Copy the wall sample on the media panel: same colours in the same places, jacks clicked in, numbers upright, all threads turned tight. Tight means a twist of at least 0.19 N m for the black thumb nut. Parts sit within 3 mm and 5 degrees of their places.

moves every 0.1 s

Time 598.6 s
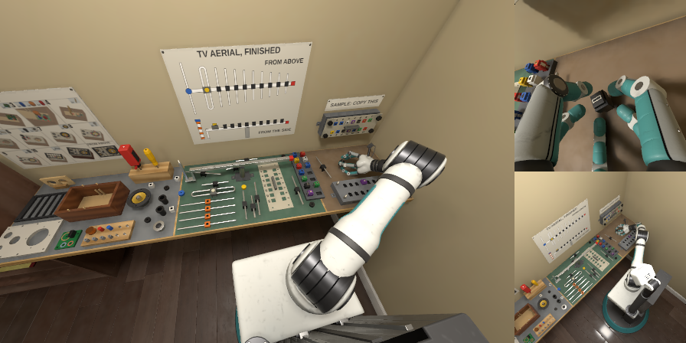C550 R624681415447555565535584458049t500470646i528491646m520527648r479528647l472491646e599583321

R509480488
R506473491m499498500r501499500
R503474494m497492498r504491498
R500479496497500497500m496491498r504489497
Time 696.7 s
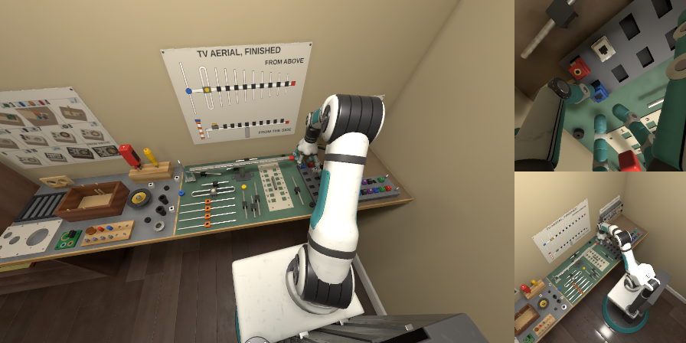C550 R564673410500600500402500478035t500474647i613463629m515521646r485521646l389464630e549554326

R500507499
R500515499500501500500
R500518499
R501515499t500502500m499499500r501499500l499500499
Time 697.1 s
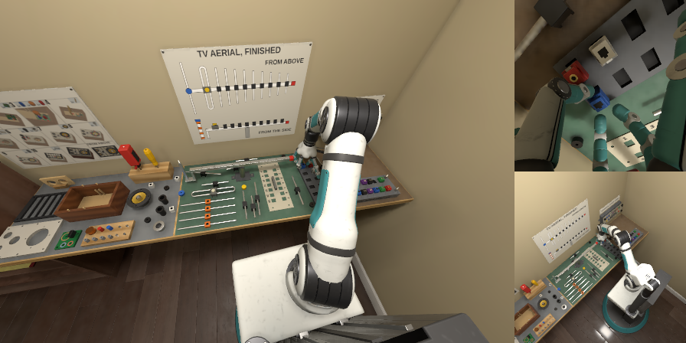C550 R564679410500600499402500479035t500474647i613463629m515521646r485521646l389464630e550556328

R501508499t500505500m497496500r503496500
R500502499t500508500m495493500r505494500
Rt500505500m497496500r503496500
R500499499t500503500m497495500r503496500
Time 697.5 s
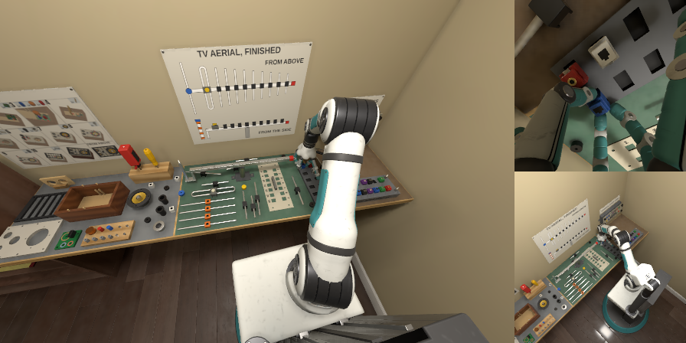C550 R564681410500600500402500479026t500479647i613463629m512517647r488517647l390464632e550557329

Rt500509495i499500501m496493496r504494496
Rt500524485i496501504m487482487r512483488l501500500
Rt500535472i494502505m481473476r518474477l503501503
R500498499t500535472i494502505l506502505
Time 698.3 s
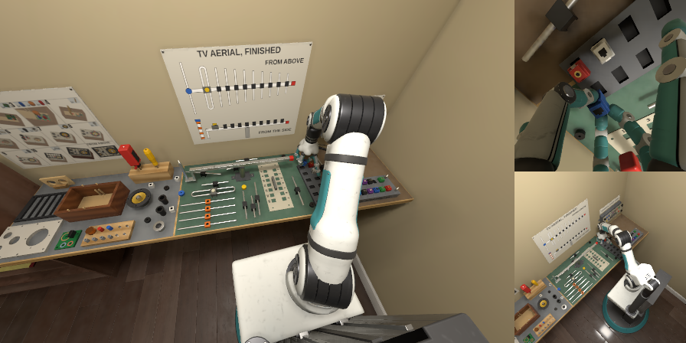C550 R565673409500600500402500480020t500482645i603466637m509516646r491515645l398467639e550554325

R522470483500521500500i494502504l503501502
R536485474499537500500i495502503l504501503
R544495469499544500500i494502504m483468472l502500501
R546498467500545500500
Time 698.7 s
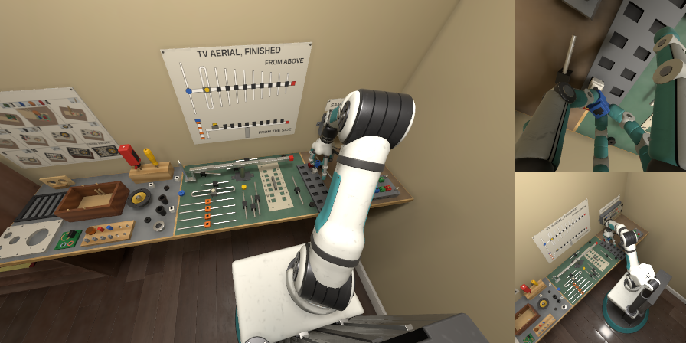C550 R581665398500600500406500534020t500482645i596469642m509516646r491515645l403468642e554548317

R546499467500544500500t500537469i496501502l499500499
R545500467500544500500
R545500468499544499500
R544499469499543499500i498501501m483467472r517470475
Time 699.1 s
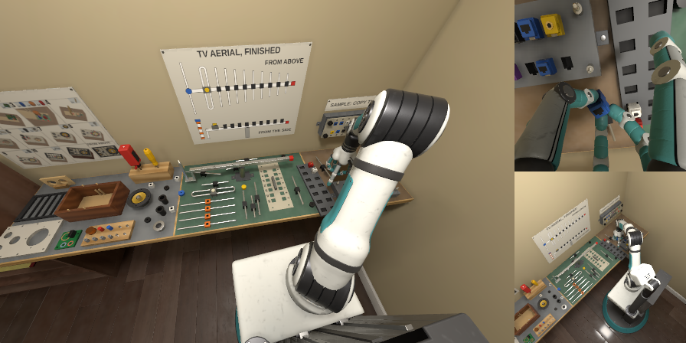C550 R598665386500600500441500581020t500482645i592470644m509516646r491515645l405469643e560545310

R540502471500539500500
R533507475500533500500
R520512485500519500500
R507514494500506499500
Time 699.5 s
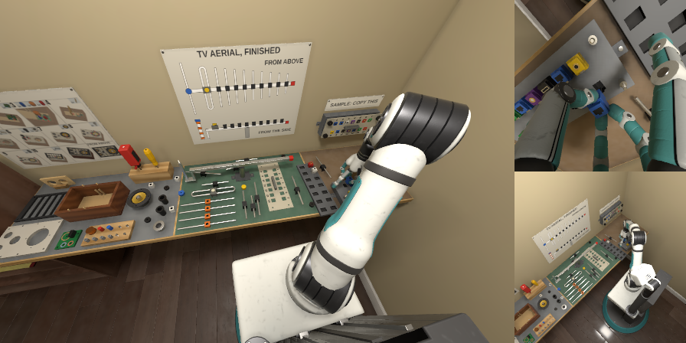C550 R612669376499600501484499599020t500482645i591471645m509516646r491515645l405469643e566545308

R500509499
R498503499i499500500m484467472r516470475
R499500499
R499499499500500500500
hold
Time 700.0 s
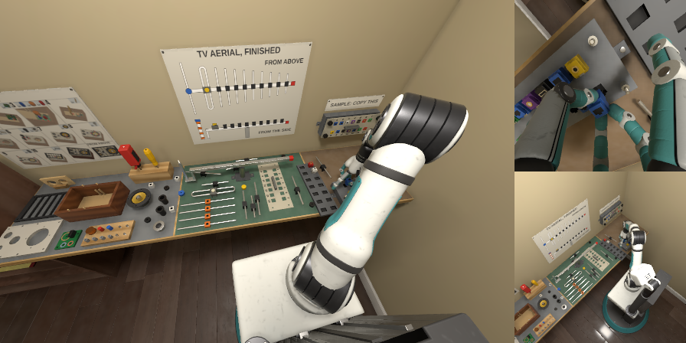C550 R612671376500600500484500599020t500482645i590471645m510516646r491515645l405469643e566546308

R499503499499497502500
R498507499499495503500i499500500m484466472
R499508499
R500507499
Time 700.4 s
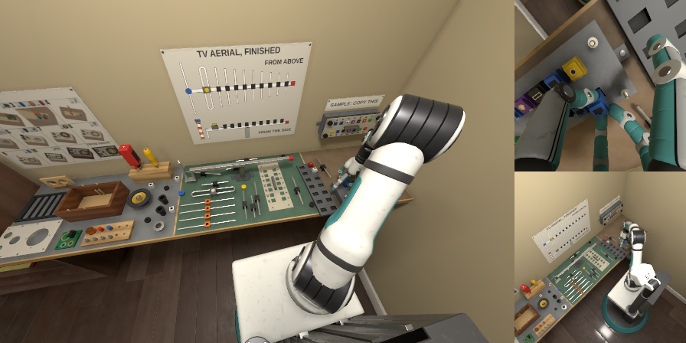C550 R611673376498600499480500598020t500482645i589471645m510516646r491515645l405469643e568548310

R500509498
R499512498
R500515499500499500500
R500516499
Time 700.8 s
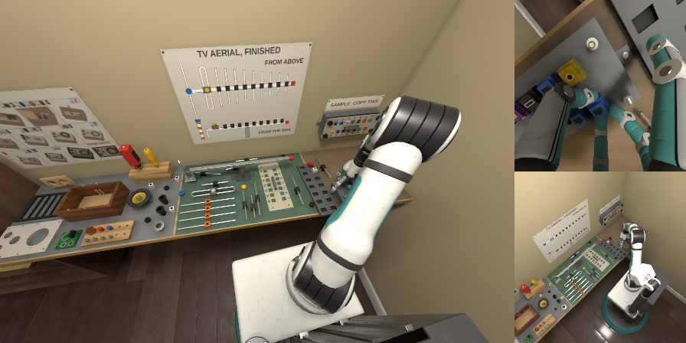C550 R612678376498600499479500598020t500482645i589471645m510516646r491515645l405469643e569549312

R500513499m485466472r515470476
Rt500537468m480470473r519471474
hold
hold
R500506499
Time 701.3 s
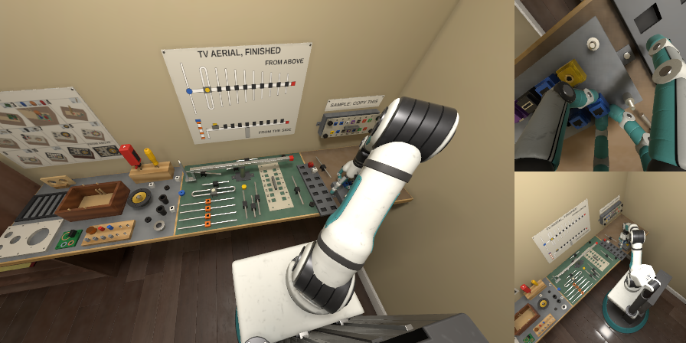C550 R612678376498600499479500598020t500482645i589471645m509516645r491515645l405469643e570550313

R500502499t500530478m485476481r515477482l496499498
R499500499t500511494m495491495r505491495l499500499
Rt500499500m501500500r500499500l501500500
R500500499m502500500r499500500l501500501
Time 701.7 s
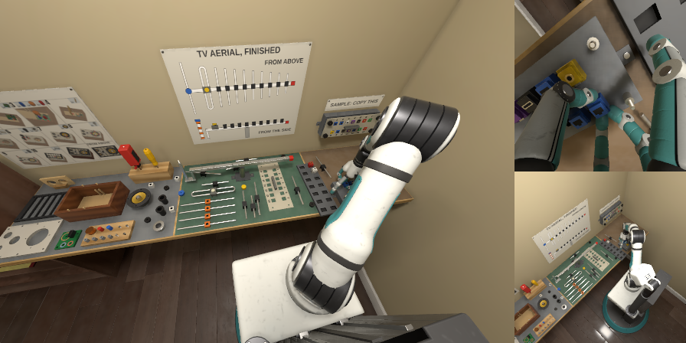C550 R611678376498600499479500598021t500481645i589471645m507517645r492516645l404469643e569549312

R500499499t500500499m502500500r499500500
Rt500500499m502500500r499500500
R499498499t500497500i504499498m504502500r497503500l498499499
R499492499t500497500m505503500r496503500l497499498
R499484499500501500500r496503500
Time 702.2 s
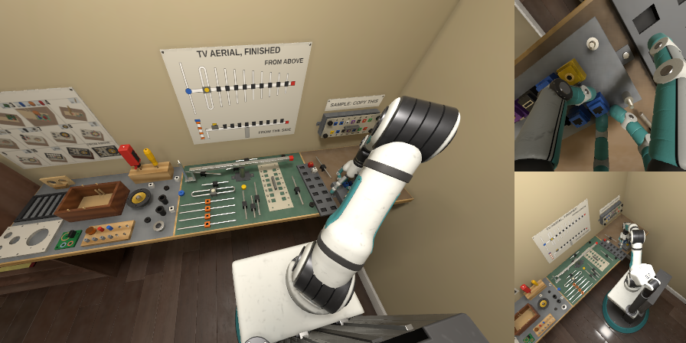C550 R611677376497600499479501598029t500477645i591470644m512519646r489519645l403468642e569549311

R497476501500504500500i509497495l494498496
R492473505500509500500t500499501i514495491r498501501l494498496
R483481513500522500500t500499501i515495490m501500501l489497492
R475491520500536499500t500499501i513496491m501500501r498501501l493498495
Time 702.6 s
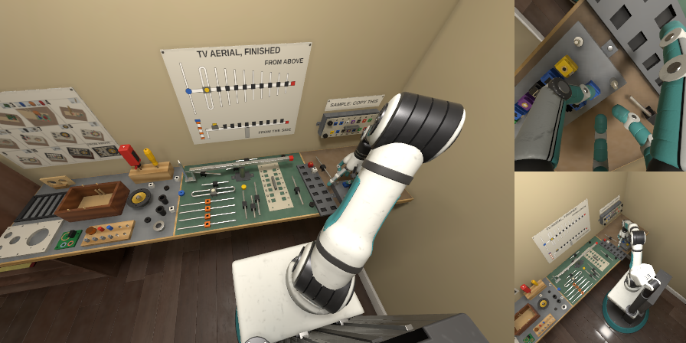C550 R609668378498600499490500600034t500475646i601467638m514521646r486520646l399467639e565546309

R470498523499542499500i508498494l495498496
R469501523499543499500t500499500i505499496l496498496
R469504524500544499500
R469506524501544500500i503499497l496499497
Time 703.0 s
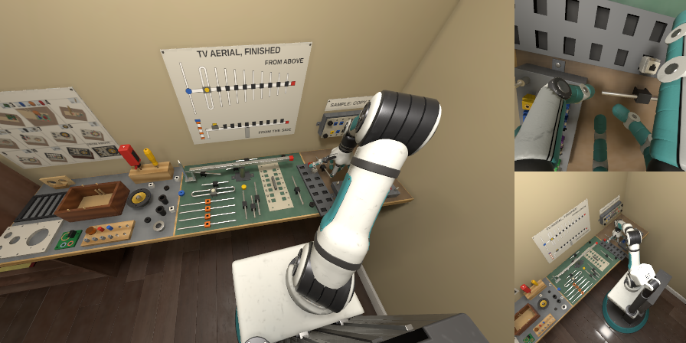C550 R595668389499600499557501582036t500474646i611464631m515521647r485521646l393465635e560547314

R469508523501543500500l497499498
R471509523500542500500l496499497
R475507520500536500500i502499498l496499496
R482506513500526500500
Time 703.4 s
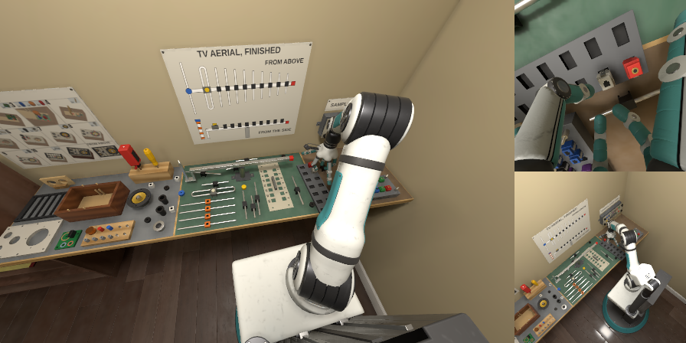C550 R582672399500600499594501535036t500474646i612464630m515521647r485521646l390464632e556551320

R489503507501516500500
hold
hold
R501499499500500500500
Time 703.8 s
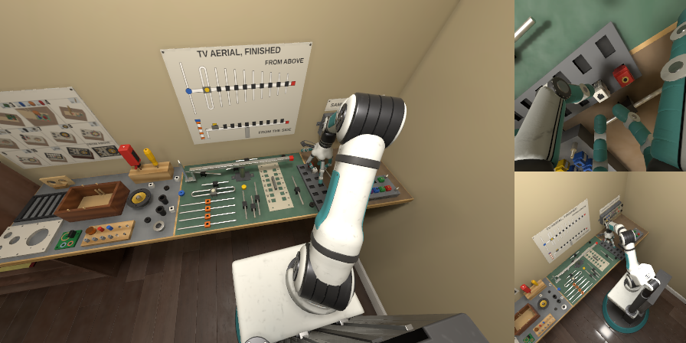C550 R579673402500600500598500521036t500474646i613463629m515521647r485521646l387464629e556552322

hold
hold
R500506500500499500500
R500514500
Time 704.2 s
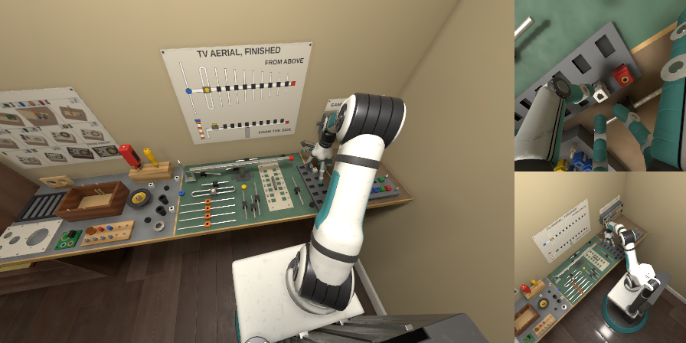C550 R580674402500600500598500522036t500474646i613463629m515521647r485521646l387463629e556552322

R500518500
R500516499t500501500m499498500r501499500
R500509499t500505500m497495500r503496500
Rt500508500r505493500
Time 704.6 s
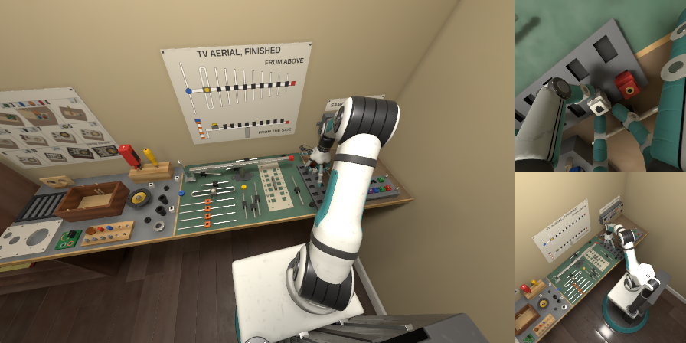C550 R580681402500600500598500522033t500475646i613463629m514520647r485520646l387463629e556555325

Rt500505500m497495500r503496500
Rt500505500m497495500r503496500
Rt500508496i499500501m495493496r504494496l501500501
Rt500524485i497501503m487482487r513482487l504501504
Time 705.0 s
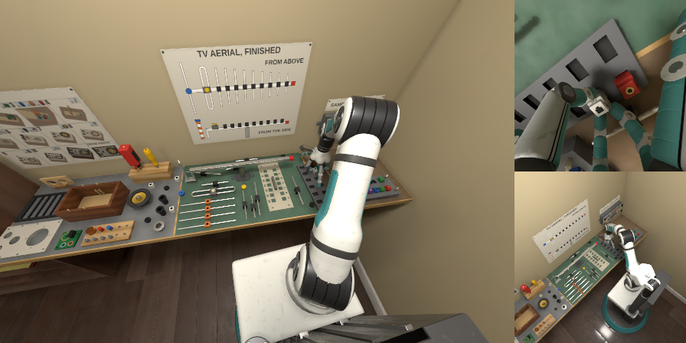C550 R580681402500600500598500522025t500480647i613463629m512517648r488517647l387463629e557555325

Rt500535471i494502506m481473475r519473476l506502505
R500498499i492503507l506502505
R500491499t500535471i493502506m485472477r514473478l506502505
R501481499t500536470i494502505m485470476r514471477l506502505
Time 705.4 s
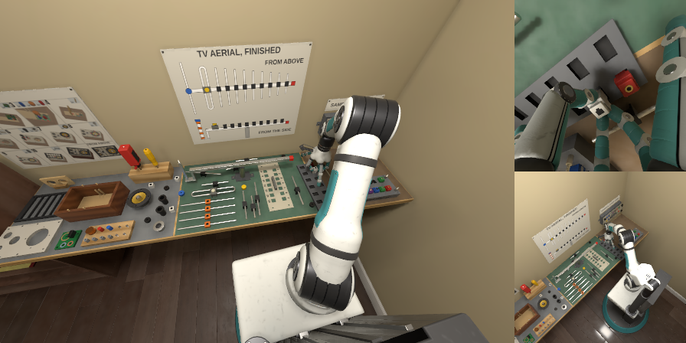C550 R580678402500600500598500522019t500482645i605466636m507516645r493516645l394466635e556554325

R503469498t500536469i494502505m485470475r514470476l506502505
R507462495500503500500m486469475l506502504
R521470488500519500500l506502504
R535483482500536500500r513469476
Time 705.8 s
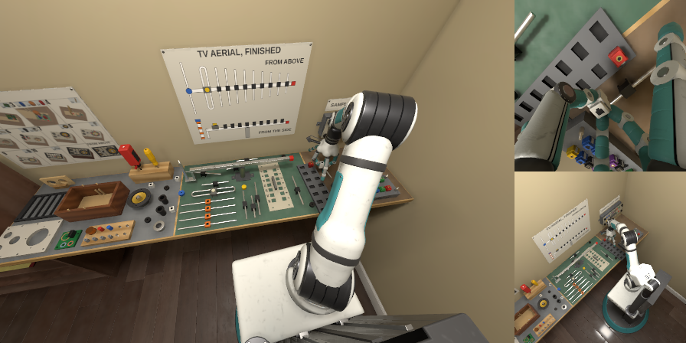C550 R586666399500600500600500503019t500482645i600467640m507516645r493516645l402468641e557549318

R543493478500544500500m487469475l505502503
R546497476500546500500
R547499475500546499500
R547500475500546499500m488468475r512469476l503501501
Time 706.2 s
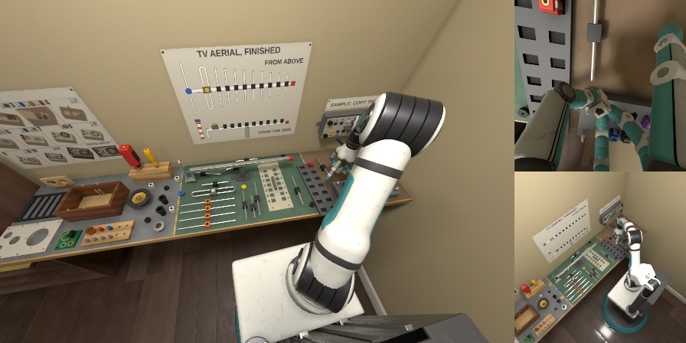C550 R606665389500600500579500438019t500482645i600467640m508516645r493516645l406470643e563548313

R547500475500546500500
R546500475500545500500r511469476l503501501
R541503478499540499500t500536468l503501501
R533507482499533499500
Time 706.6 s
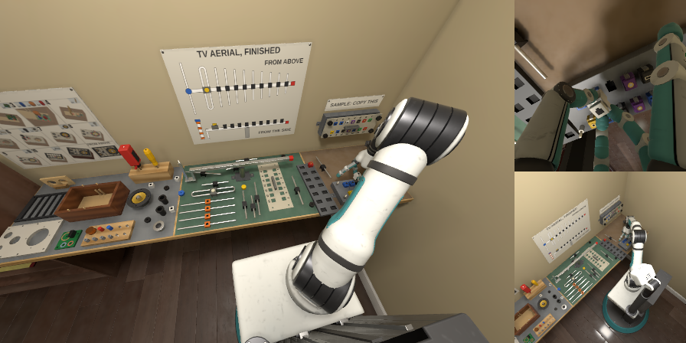C550 R625666379500600500527500404019t500482645i600467640m508515645r492515644l410471644e571549310

R519512490500519500500m489468476r510469477
R506513496
R500508499500501499500
hold
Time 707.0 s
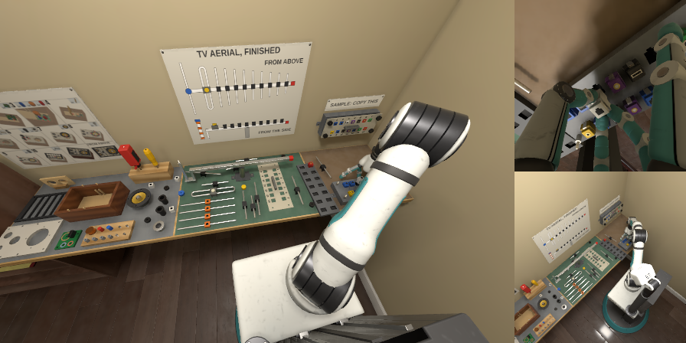C550 R628671377500600500515500401019t500482645i600467640m508515645r492515644l410471645e575552311

Rm490468476r509469477
R499499499
Rt500537468m491468477r508469478
hold
R499499499
R498499499
Rm492468477r507468478
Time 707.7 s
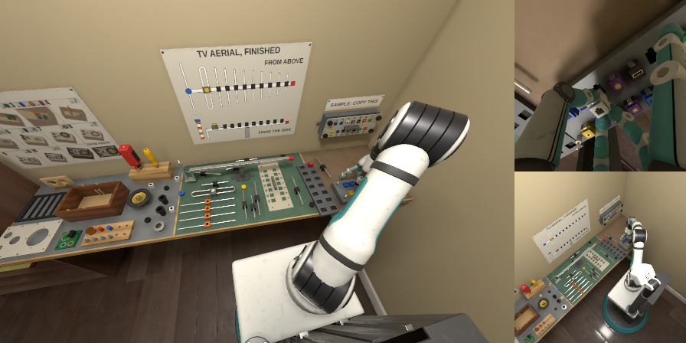C550 R628671377500600500516500401019t500481645i600467640m508515645r492515644l410471645e574552311

hold
hold
R500503498501501500500m493468478r506468479
R500507498502502501500
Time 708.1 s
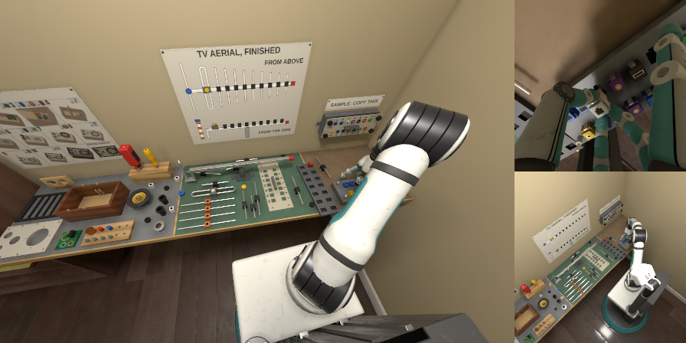C550 R628672377500600501515501401019t500481645i600467640m508515645r492515645l410471645e574552311

R500508499
R500507499
R499509499m494467478r505468479
R499512499
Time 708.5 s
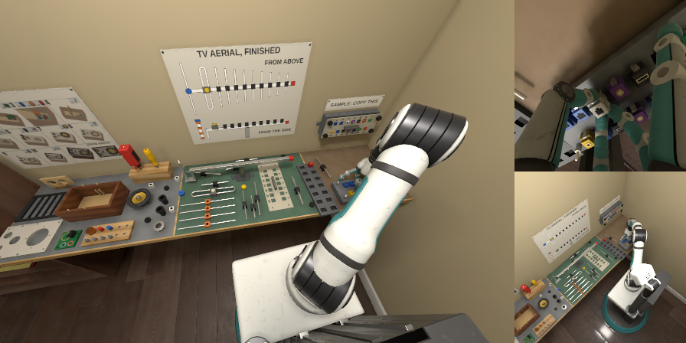C550 R628675377499600501514502401019t500481645i600467640m508515645r492515645l410471645e576553312

R499515499
R499516499
R499513499m495467478r504468479
R499511499500500500500t500537469m482472475r518472475
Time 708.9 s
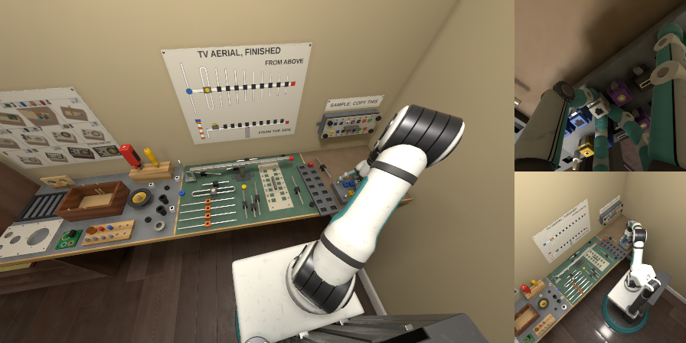C550 R628679378500600502514502401019t500481645i600467640m508515644r491515644l410471645e577554315

hold
hold
R499505499
R499501499t500529479m487477483r513478483
R499500499t500511494m495492495r505492495
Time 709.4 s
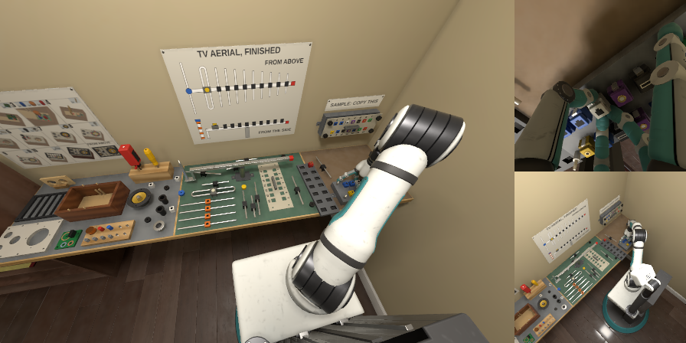C550 R628678378500600502514502401019t500482645i600467640m507516644r493515644l410471645e577554314

Rt500499500m500499500r500499500
R499499499m501500500r499500500
hold
R500499499t500500499m500500499r499500499
R500497499t500499499m501502499r498502499
R499490499t500499499
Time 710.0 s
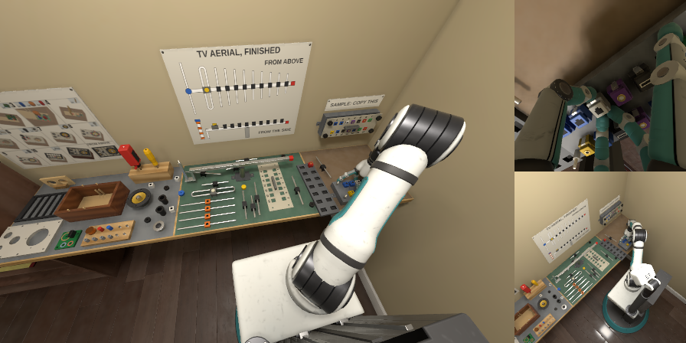C550 R628678377499600502514502401024t500478645i600467640m508517644r491517644l410471645e576554313

R498482500500499500500t500499499m502502500
R492475504500493500500m501501501
R484473510500486500500t500499501i506498495m504502501r497501501l489496494
R472481518500475499500t500498502i509497493m504502502r496502502l484495491
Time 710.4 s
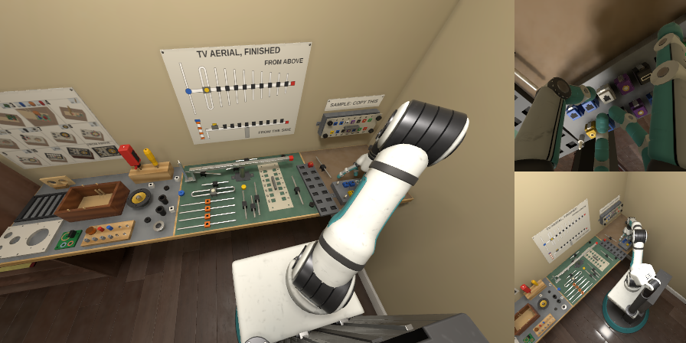C550 R624669380499600502524502403028t500477644i601467639m510519645r490519644l409471644e572550311

R462493525500465499500t500498502i510497492m505501502l486495492
R457499528500461500500t500498501i508498493m503501501r497502502l488496491
R457500529500461500500i505498496r498501501l491497493
R457502528500461500500i503499497m501501500l493498494
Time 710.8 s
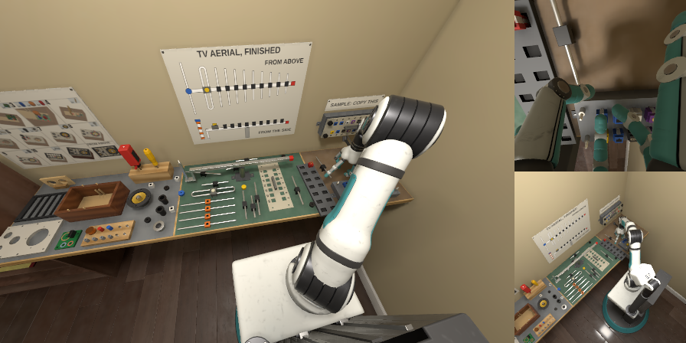C550 R607667392500600501572501430034t500475646i610464632m514521646r486521646l392465633e566550316

R458504528500461500500
R458506528500461500500l498499498
R459508527500462500500
R461508526500464500500
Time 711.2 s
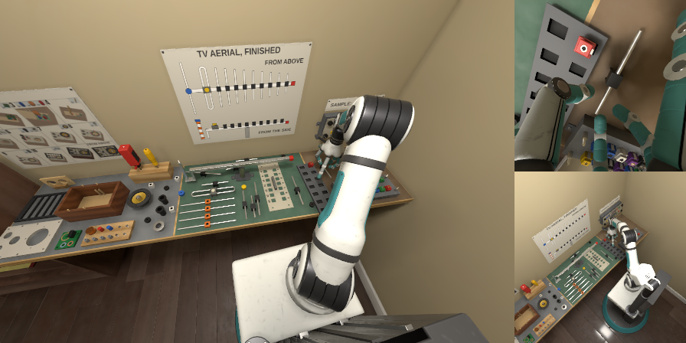C550 R591670403500600500597500475035t500474646i612463629m515521646r485521646l388464630e559554323

R465507523500468500500
R474505517500476500500
R484502510501484501500
R493501504501492501500
